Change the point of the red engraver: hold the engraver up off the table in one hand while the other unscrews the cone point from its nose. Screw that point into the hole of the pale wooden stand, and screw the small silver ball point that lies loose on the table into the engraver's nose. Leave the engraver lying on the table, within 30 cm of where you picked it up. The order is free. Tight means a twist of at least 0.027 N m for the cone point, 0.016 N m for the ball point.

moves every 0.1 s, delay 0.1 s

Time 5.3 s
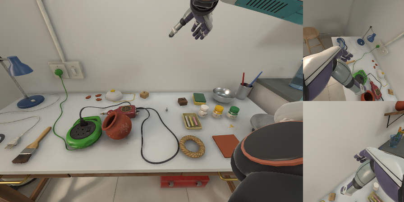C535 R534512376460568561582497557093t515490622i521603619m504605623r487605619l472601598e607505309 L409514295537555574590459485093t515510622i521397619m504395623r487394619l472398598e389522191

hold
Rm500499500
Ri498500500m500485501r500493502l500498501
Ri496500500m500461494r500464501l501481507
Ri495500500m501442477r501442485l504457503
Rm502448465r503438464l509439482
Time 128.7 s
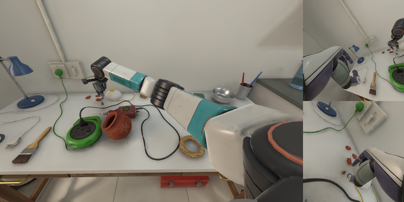C535 R430593395500600500434500575011t515526622i515569623m506536586r492532578l482533570e518557338 L413530297479591537554542427009t517472604i518432605m506464587r492469578l482468570e406479186

R500500499
Rt500499501i499502501
Rt500491502i499510501
Rt500479503i499522499
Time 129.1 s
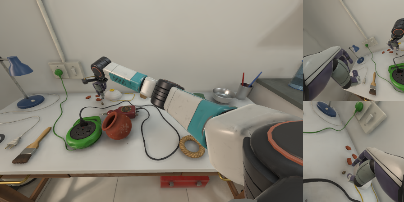C535 R430594395500600500434500575012t515526622i515570623m506536586r492532578l482533570e518557338 L413530297479591537554542427009t517472604i518432605m506464587r492469578l482468570e406479186

Rt501470500i501529496
Rt500472498i501525495
Rt500482497
hold
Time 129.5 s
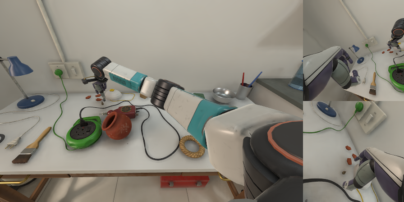C535 R430594395500600500434500575053t515499624i515598620m506536587r492532578l482533570e518557338 L413530297479591537554542427009t517472604i518432605m506464587r492469578l482468570e406479186

hold
hold
Rt500505500i500497501
Rt500508500i500494502
Rt501511500i500491502
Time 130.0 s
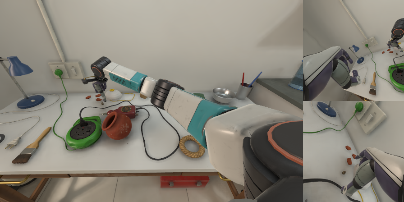C535 R430594395500600500434500575061t515493622i515602619m506536587r492532578l482533570e518557338 L413530297479591537554542427009t517472604i518432605m506464587r492469578l482468570e406479186

Rt501510499i500490502
Rt500511494i500491499
Rt500511487i500491494
Rt500509487i500491489
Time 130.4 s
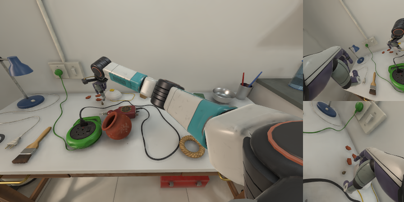C535 R430594395500600500434500575041t515507619i515590620m506536587r492532578l482533570e518557338 L413530297479591537554542427009t517472604i518432605m506464587r492469578l482468570e406479186

Rt501509490i501490486
Rt501509494i501490490
Rt501510496i501490494
Rt501506498i501493499
